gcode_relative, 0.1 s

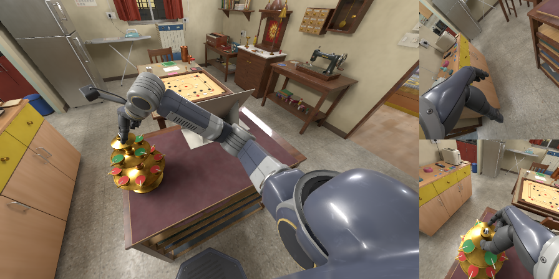R 547 91 1118, -4 47 -88, 100 9 0, 26, tips 15 18 124, 15 75 125, 6 43 74, -10 41 65, -21 40 59. L 430 557 983, 0 0 -100, -100 -9 0, 96, tips 15 12 123, 21 -106 124, 4 -106 125, -13 -107 122, -28 -104 102. Base. Head -25 45. Camera 107 -32 1445, 64 -30 -71, -42 -91 0

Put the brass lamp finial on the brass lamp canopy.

T1 G91 G1 X0.9 Y-11.0 Z12.5
